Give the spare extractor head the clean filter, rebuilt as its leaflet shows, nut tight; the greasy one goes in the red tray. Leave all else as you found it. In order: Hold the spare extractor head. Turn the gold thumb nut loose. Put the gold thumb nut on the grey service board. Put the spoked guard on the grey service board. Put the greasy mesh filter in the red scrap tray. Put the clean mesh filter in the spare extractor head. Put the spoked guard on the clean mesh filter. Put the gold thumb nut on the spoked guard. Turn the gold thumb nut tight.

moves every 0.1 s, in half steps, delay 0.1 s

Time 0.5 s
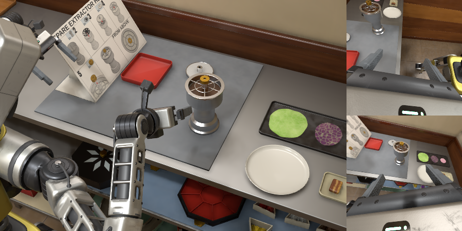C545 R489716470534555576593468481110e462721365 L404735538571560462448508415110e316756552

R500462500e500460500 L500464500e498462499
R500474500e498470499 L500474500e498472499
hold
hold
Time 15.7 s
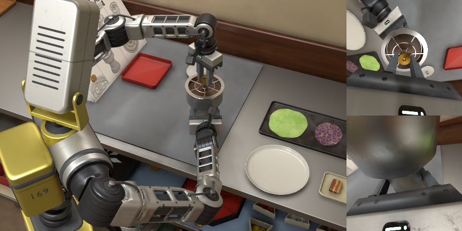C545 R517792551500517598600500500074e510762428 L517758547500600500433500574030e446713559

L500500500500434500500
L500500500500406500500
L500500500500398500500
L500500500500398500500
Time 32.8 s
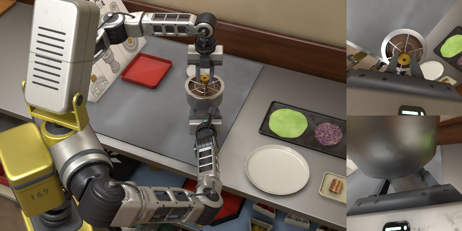C545 R517792551500517598600500500074e511762428 L517758547500600500600500503030e446710559

L500500500500392500500
L500500500500392500500e496486500
L500500500500392500500
L500500500500416500500
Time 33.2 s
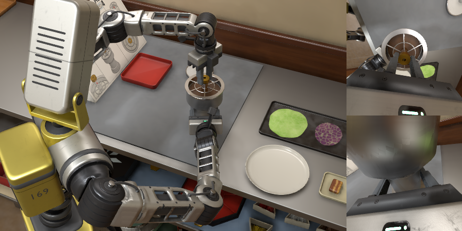C545 R517792551500517598600500500074e511762428 L517757547500600500566500575030e446708559

L500500500500460500500
hold
hold
L500500500500500500516
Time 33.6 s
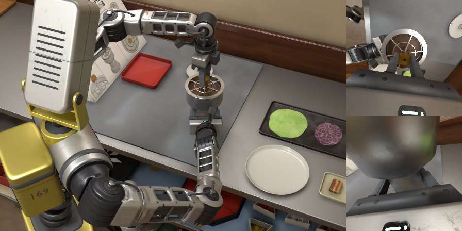C545 R517792551500517598600500500074e511761428 L517757547500600500543500590030e445707558

hold
hold
hold
L501500502500508500500
L501500502500546500500
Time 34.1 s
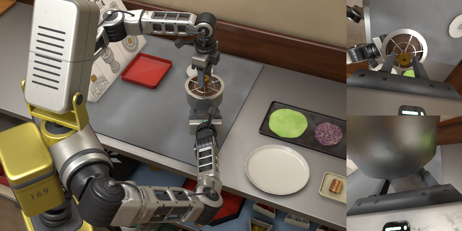C545 R517792551500517598600500500074e511762428 L517757547500600500543500590046e445707558

L500502500500586500500
L499500498500604500500
L500500500500608500500
L501500502502608499500
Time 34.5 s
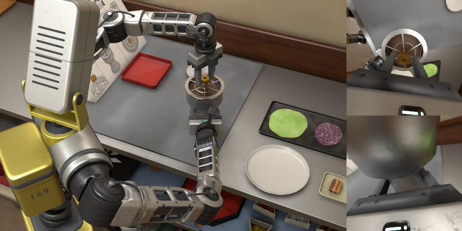C545 R517792551500517598600500500074e511762428 L517758547500600500583500555046e446708559

L502500499500608500500
L500500500500608500500
L500500500500608500500
L500500500500608500500
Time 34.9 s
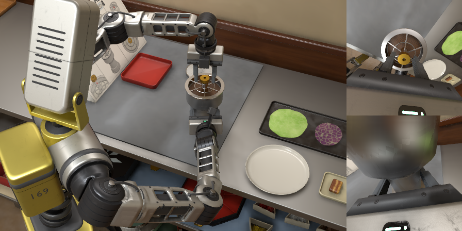C545 R517792551500517598600500500074e511762428 L517758547500600500597500476046e446710559

L500500500500608500500
L500500500500608500500
L500500500500606500500
L500500500500606500500
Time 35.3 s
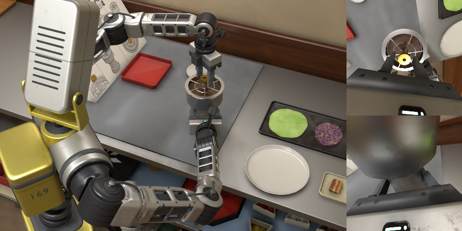C545 R517792551500517598600500500074e511761428 L517757547500600500548500413046e446711559

L500500500500608500500
L500502500500608500500
L500502500500608500500
L500500500500608500500
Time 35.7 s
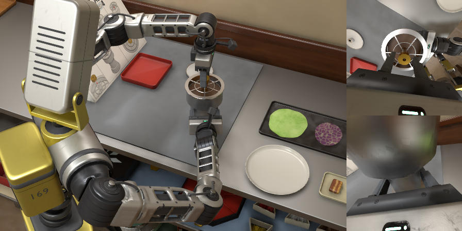C545 R517792551500517598600500500074e511762428 L517758547500600500460500408046e446712559

L500498500500608500500
L500500500500608500500
L500500500500608500500
L500500500500608500500
